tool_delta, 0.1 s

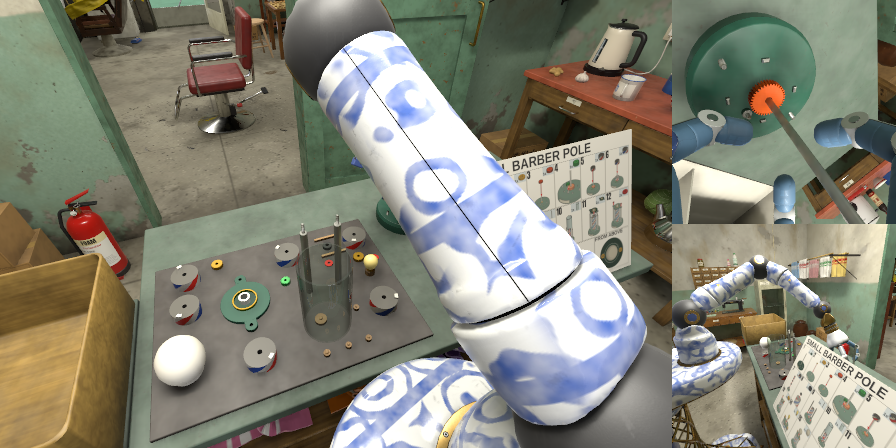R 166 475 678, 36 85 39, 58 -53 62, 51, tips 0 -34 135, 28 17 134, -29 17 134. Base. Camera 589, -1 66 75, 100 1 0

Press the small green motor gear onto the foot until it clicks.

R501500500500500500501t500500500i500500500m500500500 B500500500
